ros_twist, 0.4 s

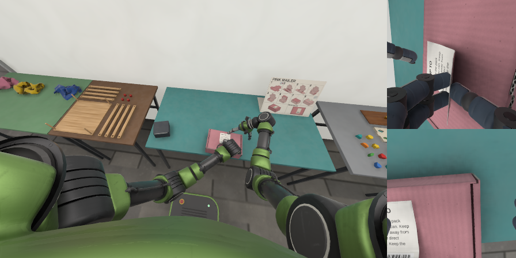R 594 -255 921, 4 7 -100, -7 -99 -7, 126, tips 0 -75 145, 12 74 147, -12 74 147. L 513 -157 916, 75 -6 -66, -66 5 -75, 0, tips 0 5 145, 12 -8 146, -12 -7 147. Base. Camera 102 8 1729, 52 7 -85, 14 -99 0

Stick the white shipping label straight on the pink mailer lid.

right_twist: {linear: {x: -0.001, y: 0.006, z: -0.002}, angular: {x: 0.00, y: 0.00, z: 0.00}}
right_gripper: {position: 0.126}
right_thumb: {thumb_x: 0.000, thumb_y: 0.000, thumb_z: 0.000}
right_index: {index_x: 0.000, index_y: 0.000, index_z: 0.000}
right_middle: {middle_x: 0.000, middle_y: 0.000, middle_z: 0.000}
left_twist: {linear: {x: -0.003, y: -0.001, z: -0.016}, angular: {x: 0.01, y: 0.16, z: 0.00}}
left_gripper: {position: 0.001}
left_thumb: {thumb_x: 0.000, thumb_y: 0.000, thumb_z: 0.000}
left_index: {index_x: 0.000, index_y: 0.000, index_z: 0.000}
left_middle: {middle_x: 0.000, middle_y: 0.000, middle_z: 0.000}
cmd_vel: {linear: {x: 0.000, y: 0.000}, angular: {z: 0.000}}
